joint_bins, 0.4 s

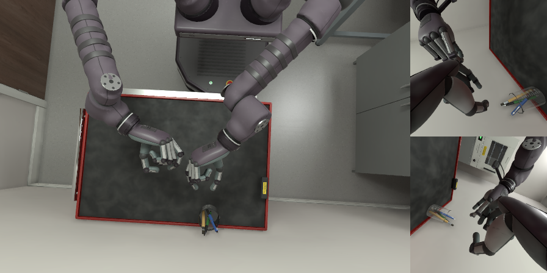R joints 49 36 76 82 2 34 -133, 754 -173 235, 92 25 -31, -24 97 4, 9, tips 16 24 121, 16 61 123, 7 35 80, -9 32 70, -22 32 62. L joints -11 34 23 87 -51 7 -50, 786 -59 210, 88 0 -47, -1 100 -3, 17, tips 15 -18 140, 14 -66 141, 7 -35 80, -9 -32 70, -22 -31 63. Torso joints 475. Camera 718 -56 1011, -9 -1 -100, -6 100 -1

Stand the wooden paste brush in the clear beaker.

155 129 142 125 134 147 117 21 128 128 128 128 128 128 128 128 128 128 128 128 128 128 128 128 128 128 128 128 128 128 38 128 128 128 128 128 128 128 128 128 128 128 128 128 128 128 128
